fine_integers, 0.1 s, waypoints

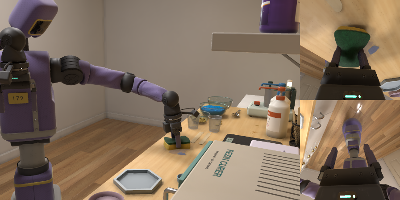R 351 3 236, 0 0 -100, 0 -100 0, 68. L 209 544 20, 1 17 -99, 99 -10 0, 41. Camera 1178 90 438, -92 32 -23, 33 94 2
35144,277,23592,31393,13,-17,6800,20917,54352,1990,-22388,-20237,-1913,4150

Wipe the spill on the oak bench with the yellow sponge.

35125,354,23584,31401,8,-15,6800,23214,54276,1830,-22251,-20400,-1866,3890
